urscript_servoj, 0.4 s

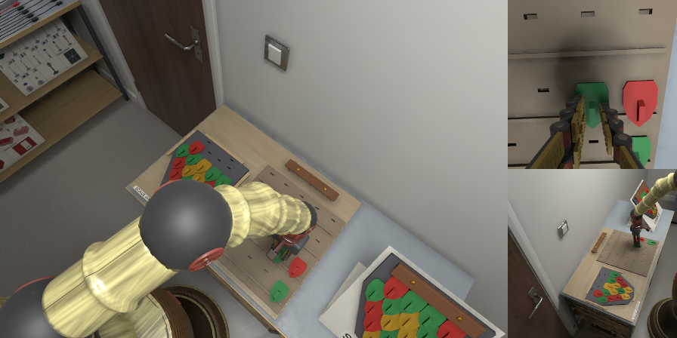R joints 18 23 36 91 -4 36 -15, 515 -165 52, -12 0 -99, 1 -100 0, 20. Torso joints 254. Base. Camera 284 -223 1042, 36 29 -89, 65 -76 2
servoj([0.3074, 0.3978, 0.6355, 1.5961, -0.0684, 0.6241, -0.2594])
rq_move(216)
set_torso([0.254])
set_base([0.000, 0.000, 0.0000])

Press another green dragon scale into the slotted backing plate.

servoj([0.3074, 0.4046, 0.6378, 1.5926, -0.0686, 0.6199, -0.2591])
rq_move(255)
set_base([0.000, 0.000, -0.0001])
